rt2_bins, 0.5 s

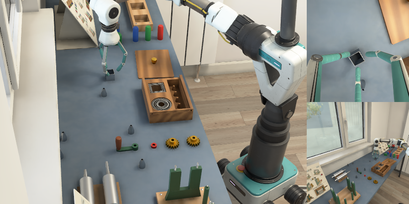R 527 -499 47, -1 0 -100, -14 99 0, 50, tips 0 -32 199, 27 16 199, -27 16 199. Base. Camera 1342 974 1287, -44 -62 -64, -83 56 3

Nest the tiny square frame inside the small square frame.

0 128 128 123 128 128 128 191 128 131 129 126 127 129 128 127 129 128 128 128
